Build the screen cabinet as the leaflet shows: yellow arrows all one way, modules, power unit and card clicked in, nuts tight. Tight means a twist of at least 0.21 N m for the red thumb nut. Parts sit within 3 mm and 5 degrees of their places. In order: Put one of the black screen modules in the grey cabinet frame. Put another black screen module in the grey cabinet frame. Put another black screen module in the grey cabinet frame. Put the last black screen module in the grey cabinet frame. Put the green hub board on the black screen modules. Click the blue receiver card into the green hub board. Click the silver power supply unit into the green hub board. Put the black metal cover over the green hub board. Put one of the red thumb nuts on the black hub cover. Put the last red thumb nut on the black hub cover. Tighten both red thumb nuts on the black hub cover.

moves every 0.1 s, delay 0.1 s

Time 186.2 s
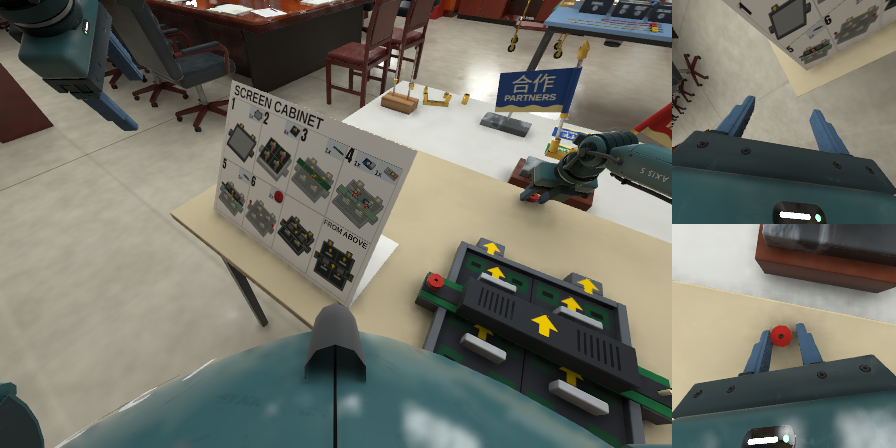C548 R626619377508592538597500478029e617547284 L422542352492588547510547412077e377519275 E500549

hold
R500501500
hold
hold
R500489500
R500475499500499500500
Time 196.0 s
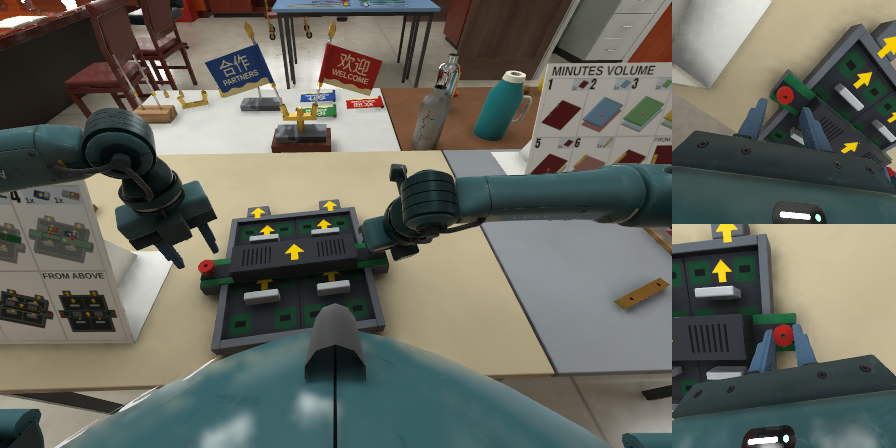C548 R520606329487592537595501531025e601545300 L439593317500600500583499556046e375533276 E500549

R500505500
R500505500
R500503500
R500500500
hold
hold
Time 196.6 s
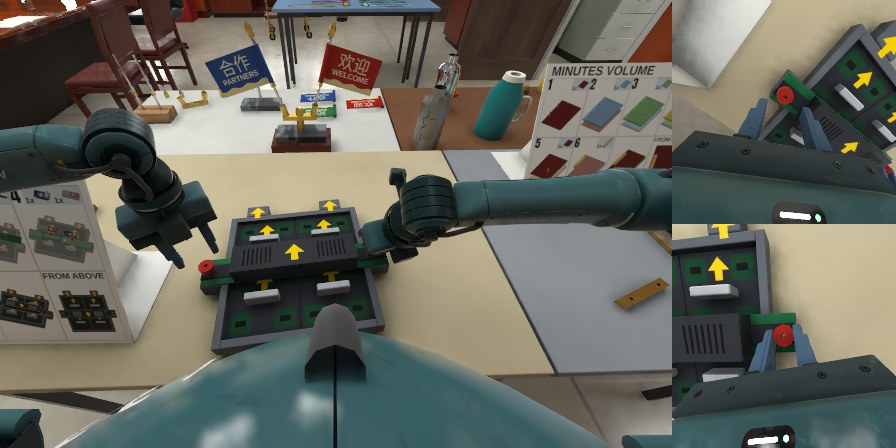C548 R520608329487592537595501531025e601546300 L439593317500600500583499556046e375533276 E500549

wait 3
R499501500493493496517
R499501499487485491500
R499502499486470486500
R500501498487456485500
R500501498486450487500
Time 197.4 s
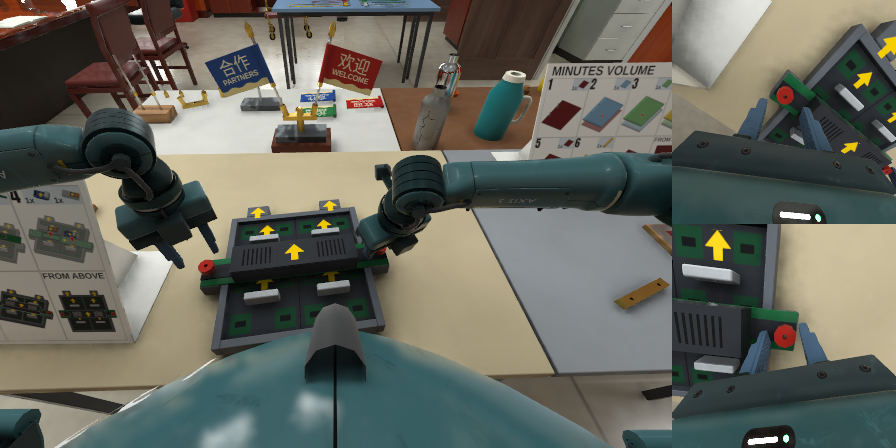C548 R519609328492598521585495553042e597543303 L439593317500600500583499556046e375533276 E500549

R500500498486448490500
R500500499491447494500
R500500500497447498500
R500500500500448500500e498496501
R500500500500448500500
